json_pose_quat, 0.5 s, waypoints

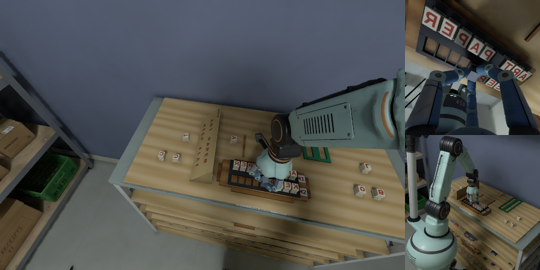R 347 79 928, 0 -2 -100, 2 -100 2, 18, tips 0 -15 145, 17 7 146, -16 7 146. Base. Camera 49 225 1489, 61 12 -78, 20 -98 0
{"arm": {"position": [0.347, 0.079, 0.928], "rotation": [0.009, 1.000, 0.010, 0.002], "gripper": 0.018, "thumb": [0.000, -0.015, 0.145], "index": [0.017, 0.007, 0.146], "middle": [-0.016, 0.007, 0.146]}, "base": [0.000, 0.000, 0.000]}

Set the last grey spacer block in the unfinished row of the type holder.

{"arm": {"position": [0.347, 0.078, 0.920], "rotation": [0.009, 1.000, 0.006, 0.002], "gripper": 0.003, "thumb": [0.000, -0.011, 0.143], "index": [0.003, 0.004, 0.140], "middle": [-0.003, 0.004, 0.140]}}
